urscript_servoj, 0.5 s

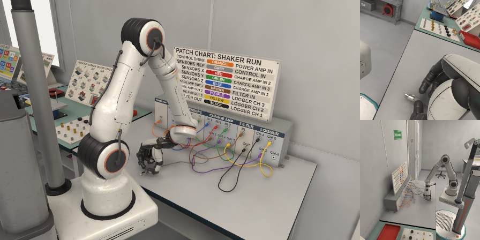R joints -12 21 135 -110 -63 71, 305 202 12, -28 -1 -96, -17 99 4, 6, tips 24 47 155, 25 87 157, 9 61 105, -14 57 94, -30 56 85. Torso joints 501. Base. Camera -153 -669 705, 54 74 -41, 82 -58 3
servoj([-0.2095, 0.3589, 2.3546, -1.9272, -1.0915, 1.2407])
rq_move(243)
set_thumb([0.024, 0.047, 0.155])
set_index([0.025, 0.087, 0.157])
set_middle([0.009, 0.061, 0.105])
set_ring([-0.014, 0.057, 0.094])
set_little([-0.030, 0.056, 0.085])
set_torso([0.501])
set_base([0.000, 0.000, 0.0000])

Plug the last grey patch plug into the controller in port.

servoj([-0.2085, 0.4044, 2.3564, -1.8999, -1.0600, 1.1775])
rq_move(244)
set_index([0.025, 0.088, 0.157])
set_ring([-0.014, 0.057, 0.093])
set_little([-0.030, 0.055, 0.084])
set_base([0.000, 0.000, 0.0002])
